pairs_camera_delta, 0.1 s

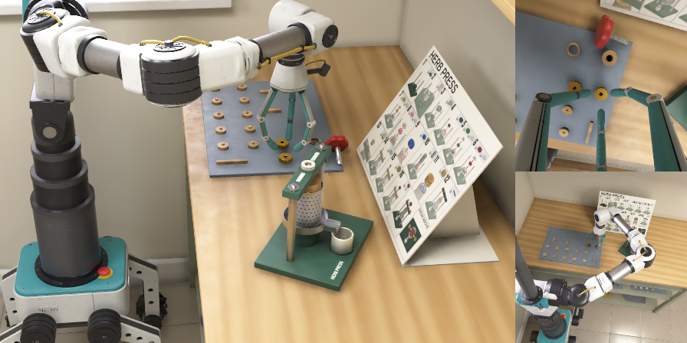R 65 -64 1854, -2 83 55, -18 54 -82, 42, tips 0 -28 199, 24 13 199, -24 14 199. Base. Camera 1025, 2 -83 -55

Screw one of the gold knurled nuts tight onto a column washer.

position x=-1 y=+12 z=+8 rotation rx=+0.0 ry=+0.1 rz=+0.1 grip=+1 thumb thumb_x=+0 thumb_y=-1 thumb_z=+0 index index_x=+1 index_y=+0 index_z=+0 middle middle_x=-1 middle_y=+0 middle_z=+0 | base forward=+0 left=+0 turn_left=+0.0
